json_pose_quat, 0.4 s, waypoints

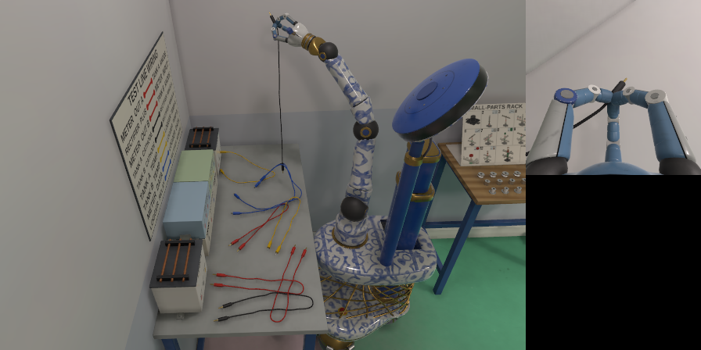R 369 -379 679, 74 -61 26, -65 -59 48, 0, tips 0 -10 134, 3 2 132, -9 5 133. Base. Camera 423 1134 1134, 1 -78 -63, -100 1 -3
{"arm": {"position": [0.369, -0.379, 0.679], "rotation": [0.452, 0.605, -0.050, 0.654], "gripper": 0.000, "thumb": [0.000, -0.010, 0.134], "index": [0.003, 0.002, 0.132], "middle": [-0.009, 0.005, 0.133]}, "base": [0.000, 0.000, 0.000]}

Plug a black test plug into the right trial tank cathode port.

{"arm": {"position": [0.326, -0.345, 0.572], "rotation": [0.353, 0.768, -0.044, 0.533], "thumb": [0.000, 0.003, 0.124], "index": [-0.009, -0.005, 0.121], "middle": [0.006, -0.003, 0.120]}}
